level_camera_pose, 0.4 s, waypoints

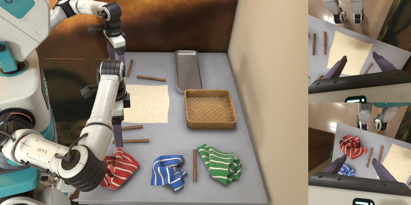R -120 778 684, -1 100 0, -10 0 100, 104. L -159 782 1056, 0 100 0, -45 0 89, 104. Base. Camera 938, 0 68 73, 100 0 0
R470694421499600500490500600104 L460695514500600500455500589104 B500500500

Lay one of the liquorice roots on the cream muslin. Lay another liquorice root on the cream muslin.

R484695419500600500521500598092 L462697525500600499441500581091
